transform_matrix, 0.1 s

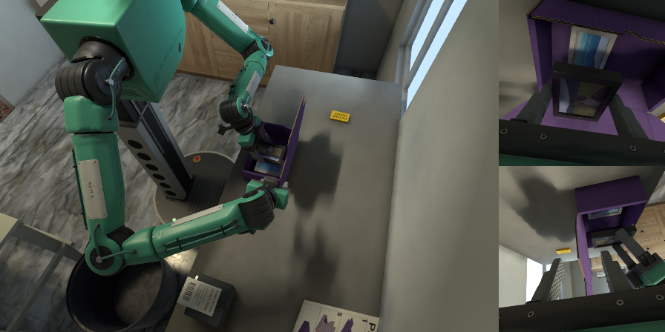R 517 -266 1034, 8 72 -69, -99 11 0, 51. L 444 -98 951, 43 -3 -90, 9 100 0, 76. Base. Camera 595 -663 1812, -19 49 -85, 97 22 -9
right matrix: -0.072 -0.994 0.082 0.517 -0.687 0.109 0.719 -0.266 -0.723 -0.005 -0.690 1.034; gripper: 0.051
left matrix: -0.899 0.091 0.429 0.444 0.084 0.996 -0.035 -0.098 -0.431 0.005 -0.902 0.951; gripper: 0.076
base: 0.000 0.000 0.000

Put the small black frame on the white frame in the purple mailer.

right matrix: -0.072 -0.994 0.082 0.517 -0.687 0.109 0.719 -0.265 -0.723 -0.005 -0.691 1.034
left matrix: -0.898 0.092 0.430 0.444 0.083 0.996 -0.039 -0.099 -0.432 0.001 -0.902 0.936; gripper: 0.070
